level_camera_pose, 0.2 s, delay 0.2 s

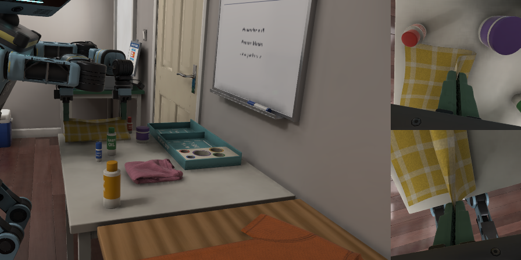R -501 375 1423, 3 99 -14, 37 -14 -92, 2. L -284 375 1506, 6 99 -15, 37 -16 -92, 2. Base. Camera 1248, 2 26 96, 100 -7 0
R375594606503599486537486408002 L429594626506599485537484408002 B500500500

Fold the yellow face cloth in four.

R373596611505599484537483409000 L427596632507598483537481409002
